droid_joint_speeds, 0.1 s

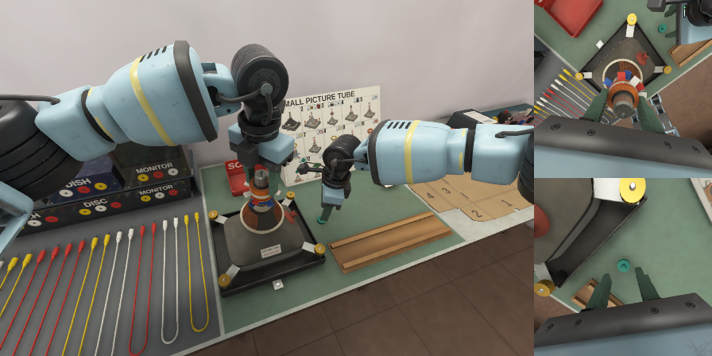R joints 123 25 -121 81 -78 64 -28, 569 -175 58, -1 0 -100, 98 -20 -1, 43. L joints 121 13 -82 88 -86 98 -142, 497 9 248, 0 0 -100, -61 -79 0, 50. Torso joints 407. Base. Head 0 44. Camera 195 0 556, 72 0 -70, -1 -100 0

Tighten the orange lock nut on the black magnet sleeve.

[0.00, 0.00, 0.00, 0.01, 0.00, 0.00, 0.01, 0.61, 0.01, 0.00, 0.02, -0.01, 0.01, 0.02, -0.31, 0.41, 0.000, 0.000, 0.000, 0.00, 0.00, 0.00]
